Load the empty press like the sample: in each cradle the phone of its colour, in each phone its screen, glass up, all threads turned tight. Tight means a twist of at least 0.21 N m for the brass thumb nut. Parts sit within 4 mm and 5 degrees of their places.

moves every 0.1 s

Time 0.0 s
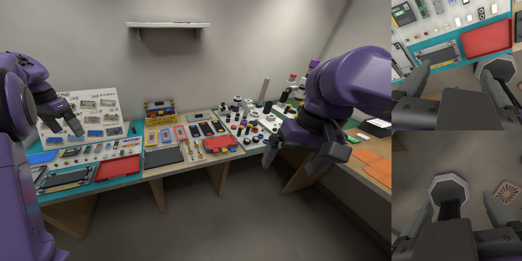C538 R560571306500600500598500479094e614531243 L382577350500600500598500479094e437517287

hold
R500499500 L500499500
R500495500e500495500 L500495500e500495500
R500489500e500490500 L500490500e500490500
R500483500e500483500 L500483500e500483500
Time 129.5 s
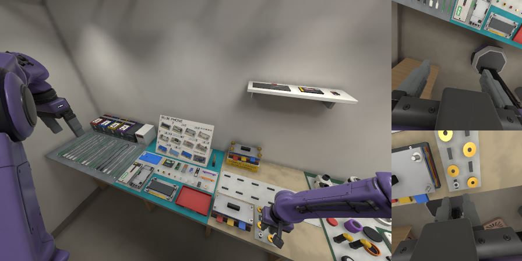C538 R578669301500600500594500466024e603540270 L382577350500600500598500479094e437517287

R500504500
R499509500
R499518500
R500525500
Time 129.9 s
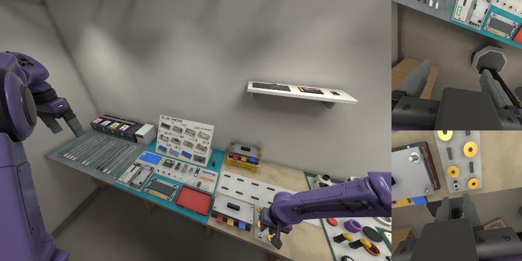C538 R578672301500600500594500466024e602542272 L382577350500600500598500479094e437517287

R500531500e491521521
R500535500e490524523
R500535500e489525522
R500533500e487524521
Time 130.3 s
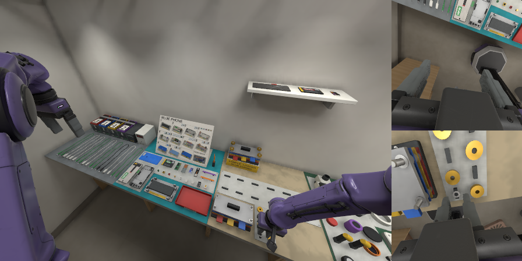C538 R578684301500600500594500466024e599549279 L382578350500600500598500479094e437517287

R500527500e489520516
R500519500e492514511
R500511500e495508506
hold
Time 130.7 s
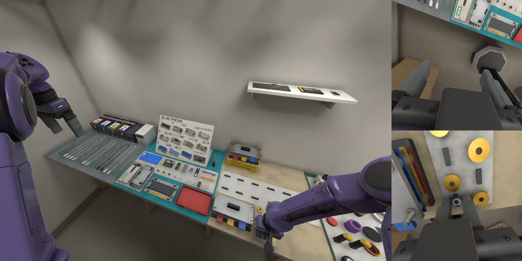C538 R578690301500600500594500466024e596555283 L382578350500600500598500479094e437517287

hold
hold
hold
R500500500500500500489
hold
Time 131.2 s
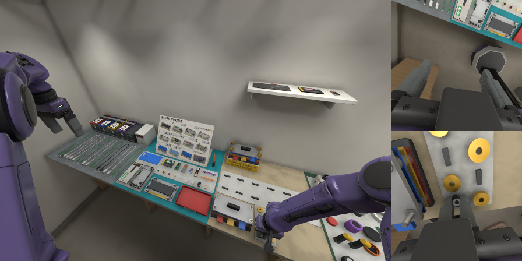C538 R578690301500600500594500466015e596555283 L382577350500600500598500479094e437517287

hold
hold
R500500500500500500497
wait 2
R500493500
R500483500
R500466500
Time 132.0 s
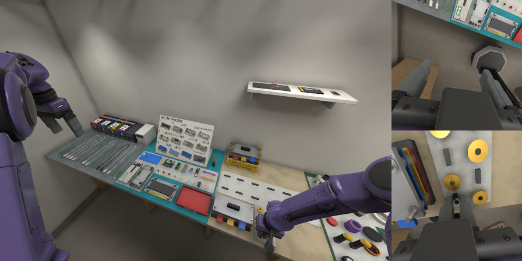C538 R578688301500600500594500466015e596553282 L382578350500600500598500479094e437517287

R498453500e516466472
R489448505e513466472
R477453510e503473480
R460469519e486485499
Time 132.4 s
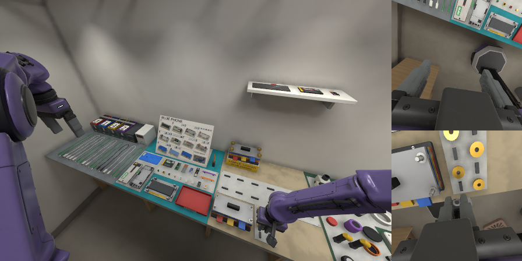C538 R574672303500600500594500466015e600543275 L382577350500600500598500479094e436517287

R446484527e472498516
R436494532e463507526
R431498533e459512528
R430500532e458515527
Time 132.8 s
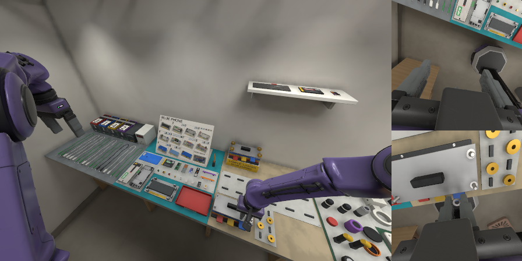C538 R554669313500600500594499466015e590543280 L382578350500600500598500479094e437517286

R431500531e459518524
R434500530e460519521
R439500529e463519518
R451500523e470516513
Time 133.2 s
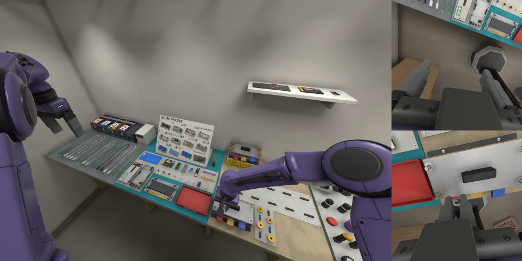C538 R533669323500600499594499466015e576549288 L382578350500600500598500479094e437517287

R465500517
R481500509
hold
hold
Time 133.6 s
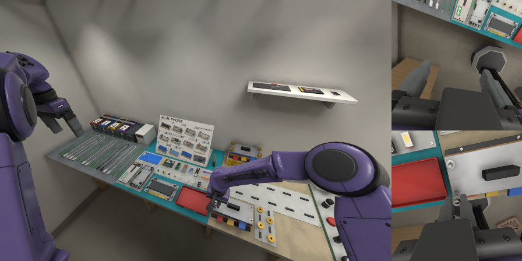C538 R526669326500600500594500466015e571552290 L382578350500600500598500479094e437517287

hold
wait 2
R500505500500501500500
R500510500
R500516500
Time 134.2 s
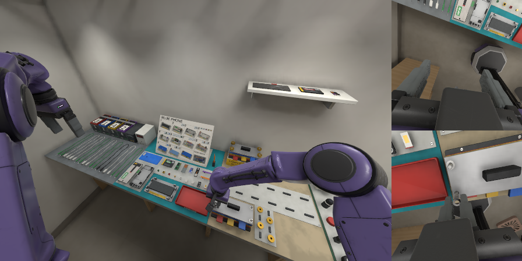C538 R526670326500600500594500466015e570553291 L382578350500600500598500479094e437517287

R500518500
R500518500
R500516500
R500512500
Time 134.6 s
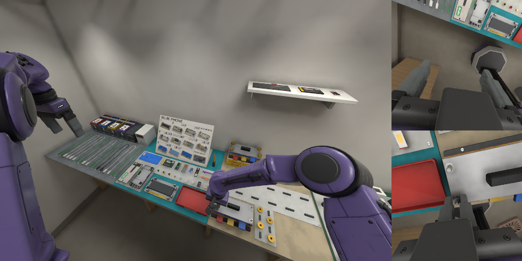C538 R526676326500600500594500465015e568557292 L382578350500600500598500479094e437517287

R500506500500500500509
hold
hold
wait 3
R500494500
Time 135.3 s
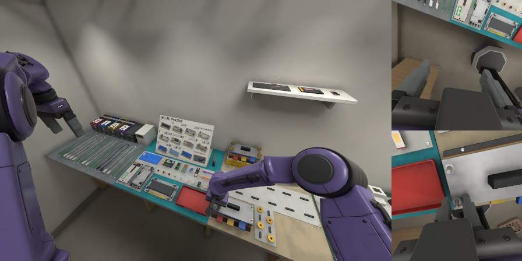C538 R526677326500600500594500465024e568558292 L382578350500600500598500479094e437517287

R500487500e506492497
R503476499e511483493
R509469497e516477490
R523473493e523476488
